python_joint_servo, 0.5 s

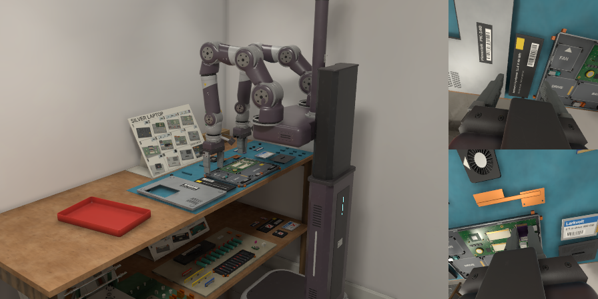R joints -12 45 30 98 -3 7 16, 397 -118 65, 0 -1 -100, -1 -100 1, 21. L joints 8 31 41 115 -2 -7 -7, 308 222 89, 1 0 -100, -1 -100 0, 80. Torso joints 812. Base. Camera -928 1764 785, 58 -76 -30, -80 -61 0
right.servo_j([-0.210, 0.785, 0.525, 1.706, -0.057, 0.127, 0.272])
right.gripper.move(0.021)
left.servo_j([0.136, 0.544, 0.711, 2.004, -0.036, -0.129, -0.114])
left.gripper.move(0.080)
torso.move(0.812)
base.move(0.000, 0.000, 0.000)

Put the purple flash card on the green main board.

right.servo_j([-0.258, 0.844, 0.569, 1.685, -0.044, 0.049, 0.308])
right.gripper.move(0.015)
left.servo_j([0.137, 0.545, 0.711, 2.004, -0.039, -0.130, -0.111])
